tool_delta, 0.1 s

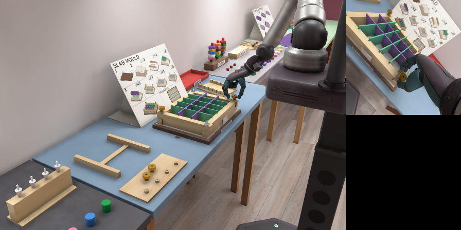R 282 577 1400, -1 100 -1, -97 0 23, 32, tips 15 23 124, 24 70 125, 7 71 125, -10 40 66, -22 40 59. Base. Camera 1524, 0 44 90, 100 -1 0

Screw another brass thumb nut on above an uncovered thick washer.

R494498500500499461501t500500500m500500500r500500499l500500500 B500500500
